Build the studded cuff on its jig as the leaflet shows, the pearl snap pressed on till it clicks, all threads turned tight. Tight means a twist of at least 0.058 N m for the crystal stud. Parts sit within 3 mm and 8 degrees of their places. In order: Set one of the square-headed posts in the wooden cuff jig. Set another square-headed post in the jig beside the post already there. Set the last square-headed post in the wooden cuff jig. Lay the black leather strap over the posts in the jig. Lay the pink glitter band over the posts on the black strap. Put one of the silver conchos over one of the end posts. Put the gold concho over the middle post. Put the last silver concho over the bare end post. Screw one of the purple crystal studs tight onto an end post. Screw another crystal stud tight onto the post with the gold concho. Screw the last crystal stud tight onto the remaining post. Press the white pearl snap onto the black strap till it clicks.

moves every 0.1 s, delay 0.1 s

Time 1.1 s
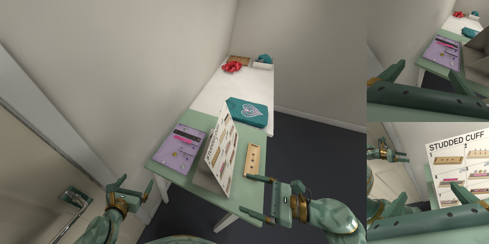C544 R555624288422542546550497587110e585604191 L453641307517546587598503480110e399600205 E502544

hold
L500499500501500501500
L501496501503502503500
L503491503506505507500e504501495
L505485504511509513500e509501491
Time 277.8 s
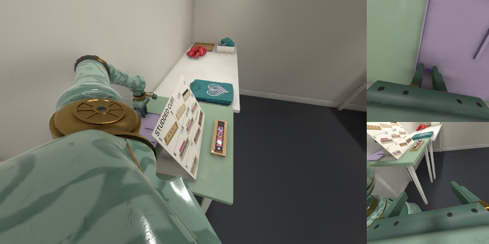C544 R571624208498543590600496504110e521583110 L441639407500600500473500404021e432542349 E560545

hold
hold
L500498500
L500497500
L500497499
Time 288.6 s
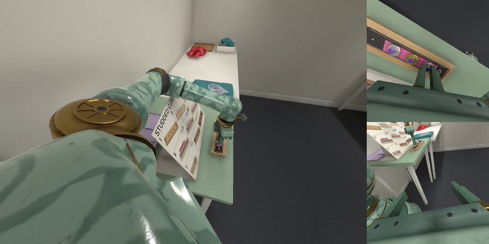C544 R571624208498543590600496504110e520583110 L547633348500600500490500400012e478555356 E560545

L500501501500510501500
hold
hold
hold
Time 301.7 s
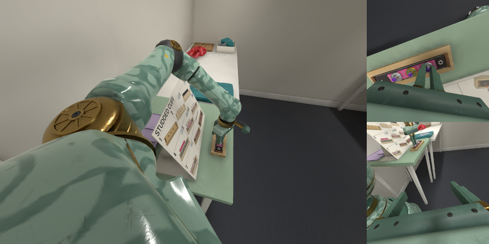C544 R571624208498543590600496504110e521583110 L547633349500600500426500433012e490534356 E560545

hold
L499502500
L499502500500506500500
L499502500500526500500
L499502500500545500500
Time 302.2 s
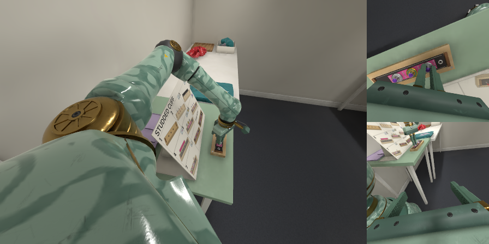C544 R571624208498543590600496504110e521583110 L547633349500600500420500440012e490534356 E560545

L500502500500554500500
L500501500500556500500
L500501500500556499500
L500501500500556499500
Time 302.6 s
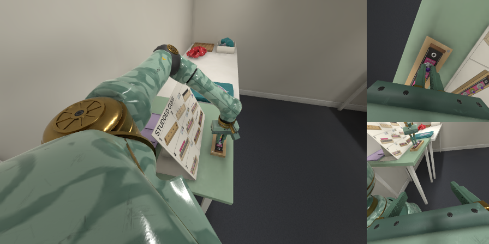C544 R571624208498543590600496504110e521583110 L547633349500600500401500514012e488537356 E560545

L500501500500556499500
L500502500500556500500
L500501500500556500500
L500501500500556499500
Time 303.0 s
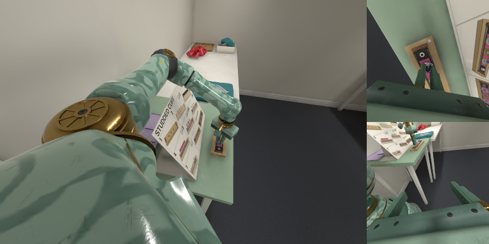C544 R571624208498543590600496504110e521583110 L547633349500600500444500583012e486540357 E560545

L500501500500557499500
L500500500500557499500
L500501500500557500500
L500501500500556500500
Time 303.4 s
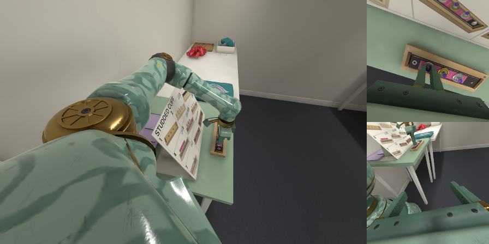C544 R571624208498543590600496504110e521583110 L547633349500600500524500597012e483543357 E560545

L500501499500555499500
L500500499500555499500
L500501499500556500500
L499500499500556500500
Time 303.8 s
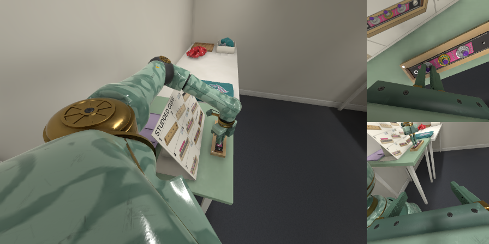C544 R571624208498543590600496504110e521583110 L547633349500600500588500547012e482546357 E560545

L499500499500555499500
L499500500500555499500
L499501500500555500500
L499501500500556500500
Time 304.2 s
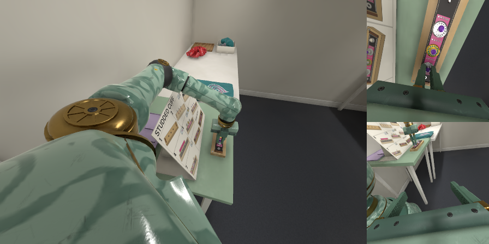C544 R571624208498543590600496504110e521583110 L547633349500600499594500467012e481548357 E560545

L499500500500556500500
L499500500500555500500
L499501500501556500500
L499501500501555500500
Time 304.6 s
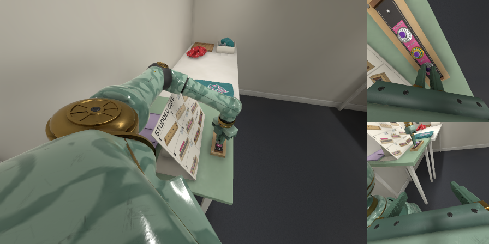C544 R571624208498543590600496504110e520583110 L547633348500600499538500408012e480550357 E560545

L499501500500554500500
L499501501500550500500
L499501501500530500500
L499501501500511500500
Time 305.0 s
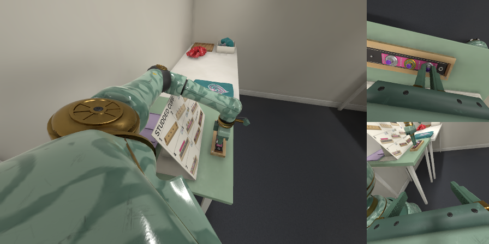C544 R571624208498543590600496504110e521583110 L547633348500600500465500406012e480552357 E560545

hold
hold
Le503497500
Le505490501
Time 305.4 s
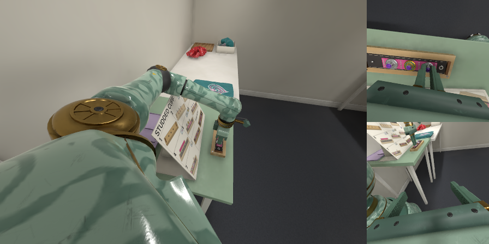C544 R571624208498543590600496504110e521583110 L547633349500600499461500408012e479553357 E560545

L500501500e506484502
Le509485501
Le509484501
L499501500e510482500
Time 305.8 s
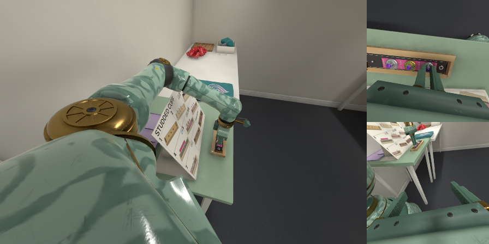C544 R571624208498543590600496504110e521583110 L547633349500600500461500408012e482547357 E560545

Le507486500
hold
hold
hold
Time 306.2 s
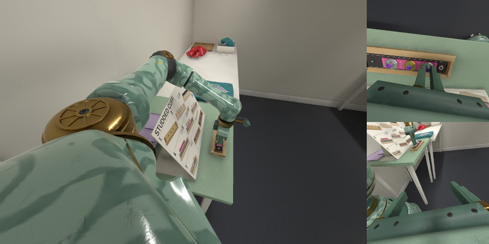C544 R571624208498543590600496504110e520582110 L547633349500600500461500408012e484541357 E560545

L499501500500499501510
L499500500500499501508
L500498500500497500500
L501498500500479500500
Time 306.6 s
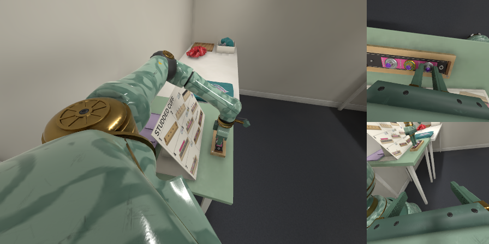C544 R571624208498543590600496504110e520582110 L546633348499600500462500407022e485541357 E560545

L500499500500458500500
L500500500500447500500
L500500500500445500500
L500499499500445500500
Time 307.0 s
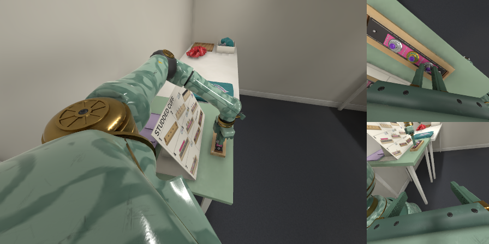C544 R571624208498543590600496504110e520582110 L547633349500600500524500403020e485541357 E560545

L500499499500445500500
L500499500500444500500
L500500500500445501500
L500500500499445501500
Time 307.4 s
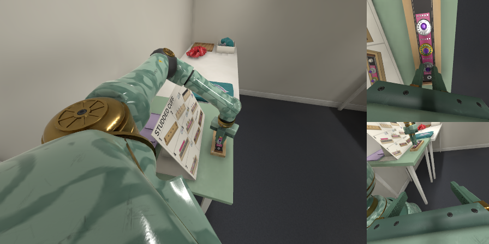C544 R571624208498543590600496504110e520582110 L547632349500600500588500452020e485540357 E560545

L500500500500445500500
L499499500500445500500
L499499500500445500500
L500500500500444501500
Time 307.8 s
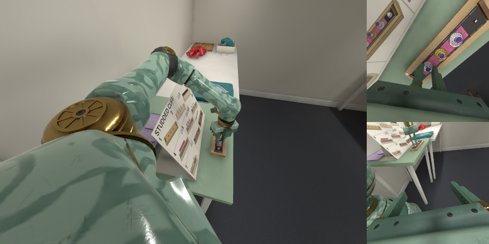C544 R571624208498543590600496504110e520582110 L547632349501600500595500533020e486539357 E560545

L500500499500445501500
L500499500500445500500
L500499500500445500500
L499500499499445500500
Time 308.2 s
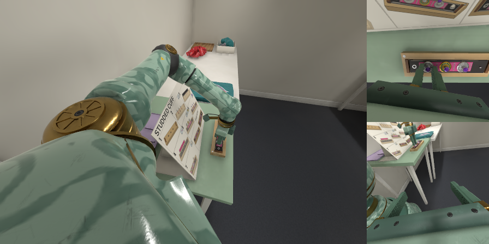C544 R571624208498543590600496504110e520582110 L547632349500600500539499592020e487537356 E560545

L500500500499445500500
L500500500500446501500
L500500500500445501500
L499500500500444500500
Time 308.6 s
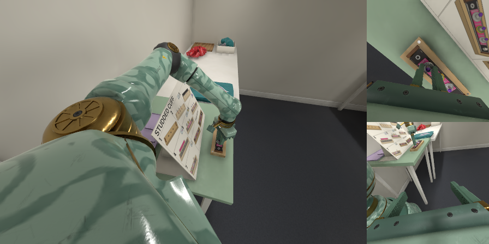C544 R571624208498543590600496504110e520582110 L547633348500600500459500591020e488536356 E560545

L500499500500444500500
L500499499500445500500
L500500499500445500500
L499500500500444500500
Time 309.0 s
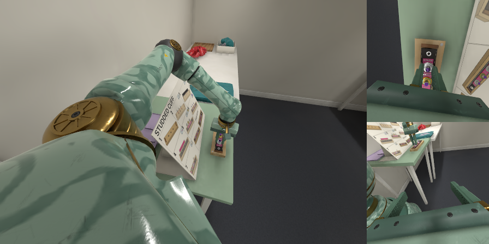C544 R571624208498543590600496504110e520582110 L547633348500600501405500531020e490533356 E560545

L499499500500445500500
L500500500499445500500
L500500500499447500480
L500499500500466500500
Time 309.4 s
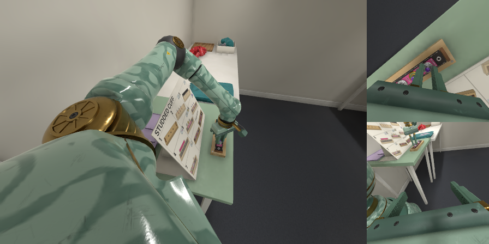C544 R571624208498543590600496504110e520582110 L547633349500600500413500450019e491531355 E560545

L499499499500488501500
L499500499500498500500
L500501500
L499502500
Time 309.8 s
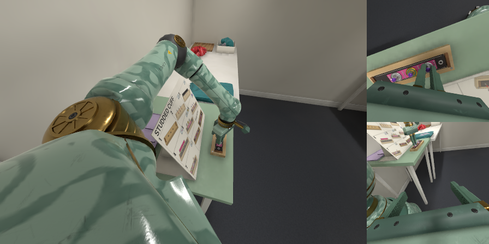C544 R571624208498543590600496504110e520582110 L547633349500600500426500433012e492530355 E560545

hold
L499503500
L499503500500503501500
L499502500500521500500
L499502500500542500500
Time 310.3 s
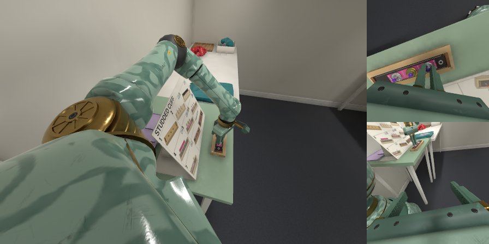C544 R571624208498543590600496504110e521582110 L547633349500600500424500435012e492530355 E560545

L499502500500553500500
L500501500500556500500
L500501500500556500500
L500502500500557499500
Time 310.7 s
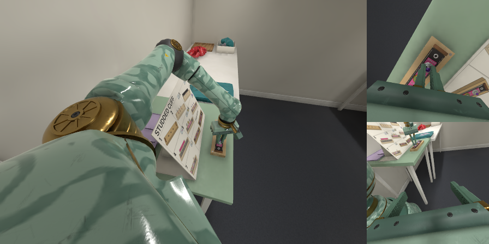C544 R571624208498543590600496504110e520582110 L547633349500600500400500499012e490534356 E560545

L499502500500556499500
L500501500500555500500
L500501500500556500500
L500501500500556500500
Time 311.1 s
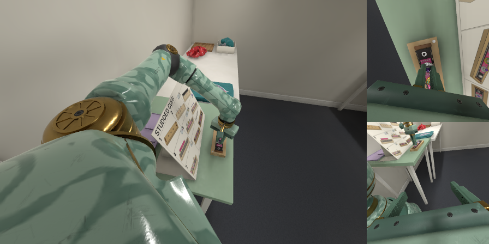C544 R571624208498543590600496504110e520582110 L547633349500600500432500574012e487537356 E560545

L500501500500556499500
L500501500500556499500
L500501500500556500500
L500501500501556500500
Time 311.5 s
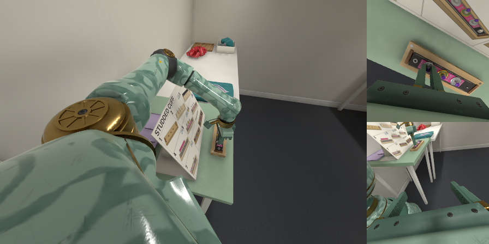C544 R571624208498543590600496504110e520582110 L547633349501600500509500600012e485541357 E560545

L499501500500556499500
L499500500500556499500
L499500500500555500500
L500501499500556500500
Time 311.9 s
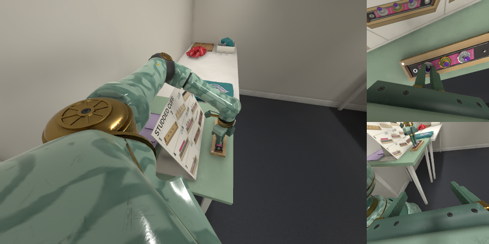C544 R571624208498543590600496504110e520582110 L547633349501600500580500560012e483543357 E560545

L500500499500556500500
L500500500500555500500
L499500500500555499500
L499500500500555499500
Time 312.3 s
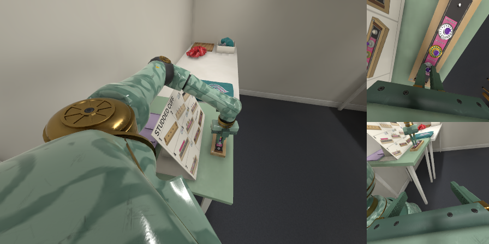C544 R571624208498543590600496504110e520582110 L547633348500600499598500481012e482546357 E560545

L499501500501556500500
L499501500501556500500
L499501500500555500500
L499501500500555500500
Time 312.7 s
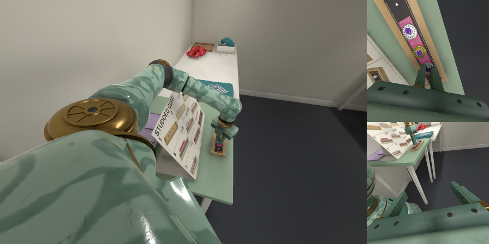C544 R571624208498543590600496504110e520582110 L547633349500600500552500414012e481548357 E560545

L499501500500555500500
L499502500500552500500
L499502500500534500500
L499501500500513500500
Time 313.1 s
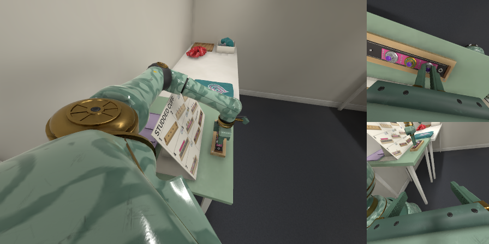C544 R571624208498543590600496504110e520582110 L547633348500600500473500404012e480551357 E560545

hold
hold
Le504494500
Le507489500
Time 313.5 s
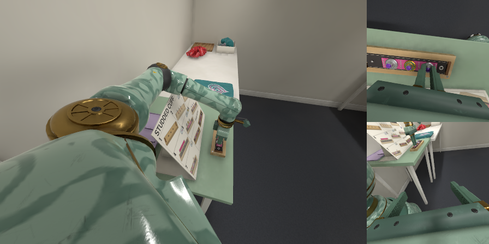C544 R571624208498543590600496504110e520582110 L547633348500600500462500408012e480551357 E560545

L500502500e508484501
Le510483501
Le510483500
L499502500e510483499
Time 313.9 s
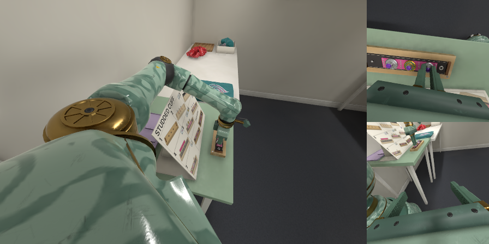C544 R571624208498542591600496504110e521583110 L547633349500600500462500408012e483545357 E560545

Le508488499
hold
hold
hold
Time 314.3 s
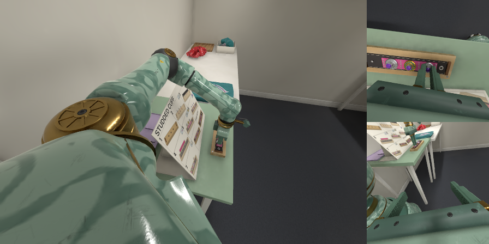C544 R571624208498543590600496504110e520583110 L547633349500600500462500408012e486540357 E560545

L499501500500500500510
L499500500500500500507
L500499500500493500500
L500498500500473501500
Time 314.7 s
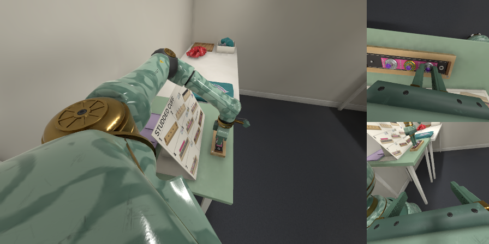C544 R571624208498543590600496504110e520583110 L547633349500600500463500407019e486540357 E560545

L500499499500455501500
L500500500500448500500
L500500500500447500500
L500499500500447500500
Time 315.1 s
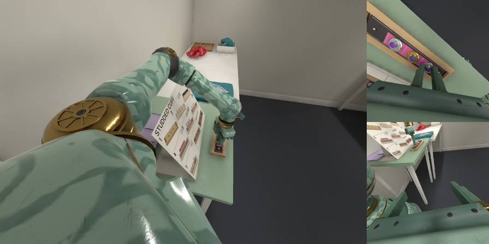C544 R571624208498543590600496504110e520583110 L547633349500600500527500404019e486539357 E560545

L500499500500447500500
L500500499500447500500
L500500499500447500500
L500500500500447501500
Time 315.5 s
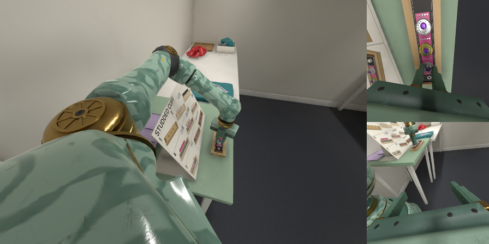C544 R571624208498543590600496504110e520583110 L547633348500600500588500452019e487538356 E560545

L500500500500448501500
L500499500500447500500
L499499500500447500500
L499500500500447500500
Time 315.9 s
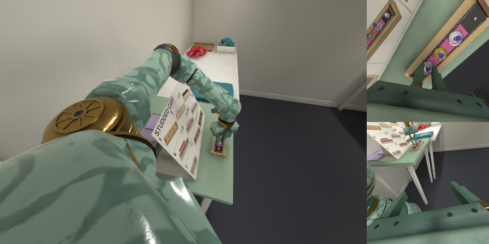C544 R571624208498543590600496504110e520583110 L547633349500600500596500529019e488536356 E560545

L500500500499447500500
L500500500499447500500
L500499500500447501500
L500499499500447501500
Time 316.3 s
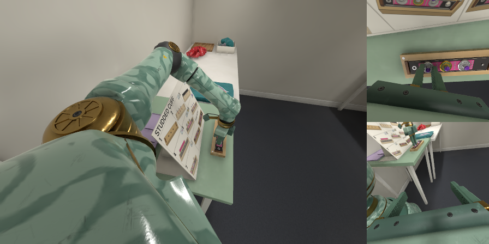C544 R571624208498543590600496504110e520583110 L547633349501600500546500589019e489535356 E560545

L500500499500447500500
L499500500500447500500
L499499500500447500500
L500500500500448500500
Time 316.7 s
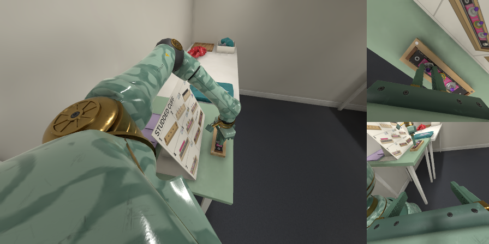C544 R571624208498543590600496504110e521583110 L547633349501600501467500595019e490533355 E560545

L500500500499448500500
L500500500499447500500
L499499500500447501500
L499500499500448501500
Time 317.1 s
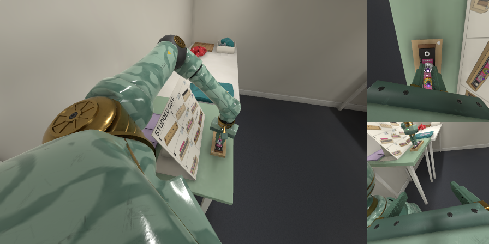C544 R571624208498543590600496504110e521583110 L547633349500600500410500543019e492531355 E560545

L500499499500447500500
L500499500500446500500
L500500500500454500481
L500500500500474500500
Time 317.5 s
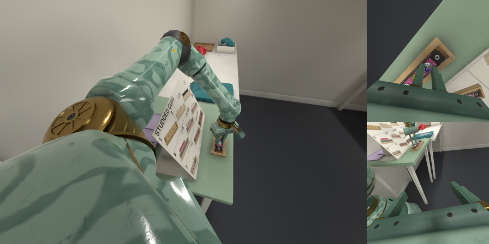C544 R571624208498543590600496504110e521583110 L547633349500600500406500467016e495528353 E560545

hold
L499500500500499500500
L499501500
L499502500
hold
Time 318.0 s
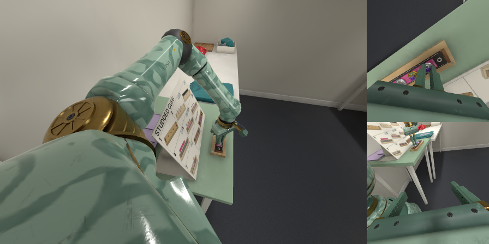C544 R571624208498543590600496504110e521583110 L547633349500600500412500453012e496527353 E560545

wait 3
L499502500500507500500
L499502500500528500500
L499502500500547500500
L500502500500555500500
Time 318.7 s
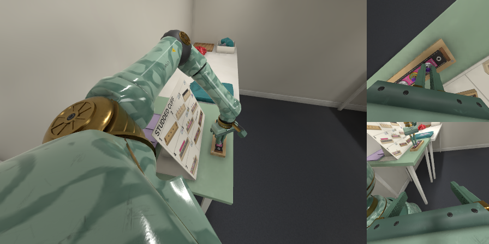C544 R571624208498543590600496504110e521583110 L547633349500600500405500470012e495528354 E560545

L500502500500556500500
L500501500500557499500
L500501500500556499500
L500501500500556500500
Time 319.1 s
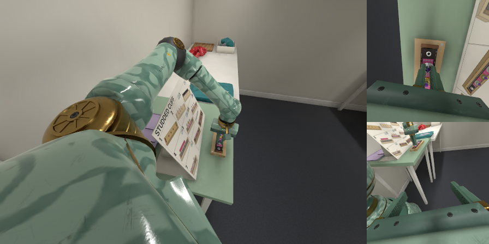C544 R571624208498543590600496504110e521583110 L547633349500600501413500550012e491532355 E560545

L500501500500557500500
L500501500500557499500
L500501500500556499500
L500501500500557500500
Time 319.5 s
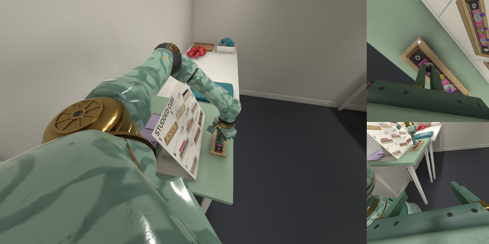C544 R571624208498543590600496504110e521583110 L547633349500600500478500598012e488536356 E560545

L500501500500557500500
L500501500500556499500
L500501500500557499500
L499501500500557500500
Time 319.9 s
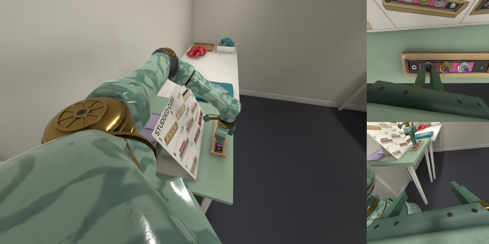C544 R571624208498543590600496504110e521583110 L547633349500600500558500582012e486540357 E560545

L499501500500556500500
L500500500500557500500
L500500500500557500500
L500501500500557499500
